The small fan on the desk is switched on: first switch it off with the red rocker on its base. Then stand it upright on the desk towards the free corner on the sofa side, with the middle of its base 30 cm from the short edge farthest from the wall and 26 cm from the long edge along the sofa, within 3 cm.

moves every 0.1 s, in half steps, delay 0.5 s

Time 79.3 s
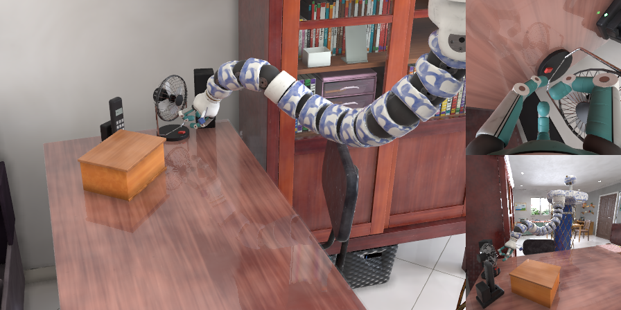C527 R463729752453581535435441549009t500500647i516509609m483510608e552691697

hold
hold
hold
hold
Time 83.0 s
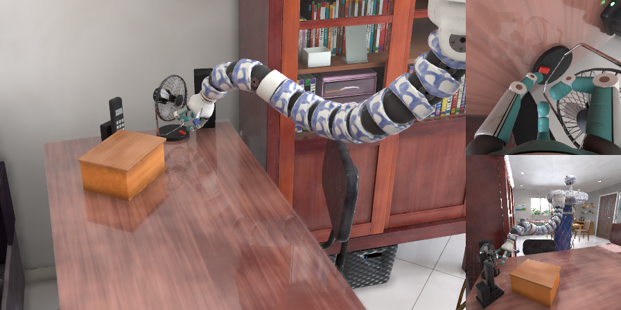C527 R459729756453581536436441549016t500490651i516509609m483510608e548689697

R457370491506500481500
R448390500507500483500e386390452
R441420513505500484500e385402459
R437444522506498486500e391414470
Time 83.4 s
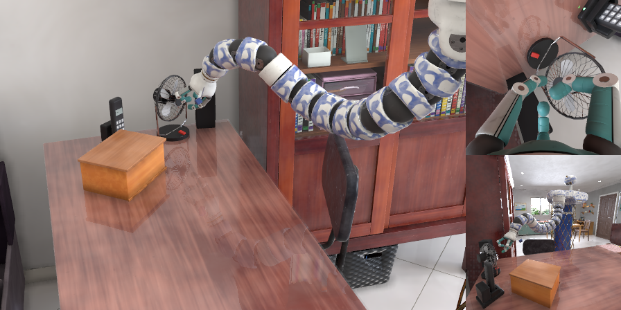C527 R461708750457582537432443547009t500500647i516509609m483510608e546677697

R435458530506498486500e400410478
R436472532507498487500e415416489
R439484535506498490500e430418501
R444492535507500492500e442422510
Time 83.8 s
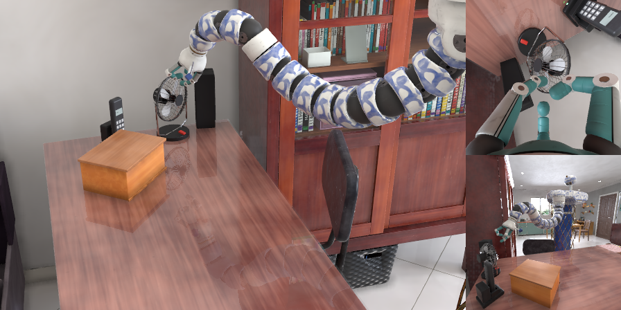C527 R455687750464584540427448545009t500500646i516509609m483510608e531659692

R451496531505500493500e457424521
R458496527504500495500
R468500521503498496500
hold
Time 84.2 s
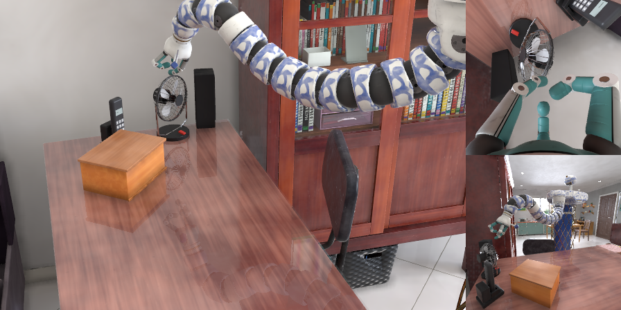C527 R445681754471586541423453543009t500500646i516509609m483510608e515645688

hold
R501496502
hold
hold
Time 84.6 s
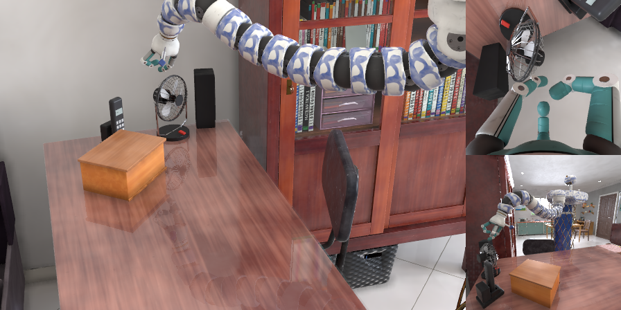C527 R437680759475587543421456543009t500500646i516509609m483510608e507633690

R504498498
Rt500494501i494497502m506496502
Rt500489503i495497503m505497503
Rt500489502i499499505m501499504
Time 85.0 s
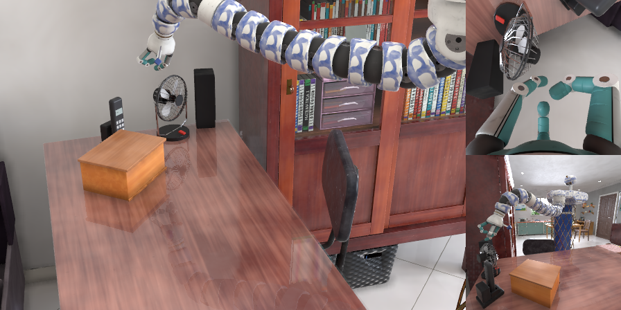C527 R434680761476587544420457542009t500500646i516509609m483510608e505626691

Rt500489502i502501506m498501506
Rt500476507i503502506m497501506
Rt500469507i503502506m498501505
Rt500469504i502501505m498501505
